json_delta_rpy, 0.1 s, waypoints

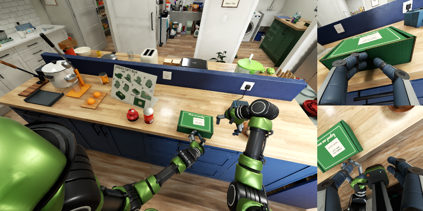R 653 -130 1121, 14 -1 -99, -26 -97 -3, 79, tips 0 -49 146, 12 48 147, -12 47 147. L 650 4 962, 95 22 -21, 13 -92 -36, 14, tips 0 16 146, 12 -15 147, -12 -15 146. Base. Head 25 45. Camera 108 34 1718, 64 30 -71, 42 -91 0

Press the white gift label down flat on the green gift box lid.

{"right": {"position": {"x": 0.5, "y": 0.7, "z": -0.4}, "thumb": {"thumb_x": 0.0, "thumb_y": -0.3, "thumb_z": 0.0}, "index": {"index_x": 0.0, "index_y": -0.3, "index_z": -0.2}, "middle": {"middle_x": 0.0, "middle_y": 0.4, "middle_z": 0.0}}, "left": {"position": {"x": -20.0, "y": -4.6, "z": 3.3}, "grip": 0.31, "thumb": {"thumb_x": 0.0, "thumb_y": 15.1, "thumb_z": 0.0}, "index": {"index_x": 0.0, "index_y": -17.4, "index_z": 0.0}, "middle": {"middle_x": 0.0, "middle_y": -15.2, "middle_z": 0.0}}, "base": {"forward": -0.1, "left": -0.4, "turn_left": 0.0}, "head": {"pan": -0.1, "tilt": 0.0}}
